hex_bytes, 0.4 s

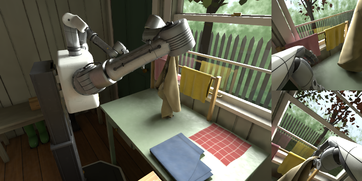R 242 235 1035, 32 92 22, 83 -39 40, 0, tips 19 51 131, 28 62 137, 5 58 135, -11 53 131. L 5 471 1288, 21 92 -32, -93 9 -37, 81, tips 11 -3 134, 25 -99 136, 7 -99 135, -12 -100 131. Base. Camera 1598, -1 46 89, 100 2 0

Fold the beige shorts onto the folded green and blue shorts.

8059108137A76D89F7FFF8008008008008008008008008008008008009A578789883C8636AF34D7FE80C8008008008008017EC800800800800800800800
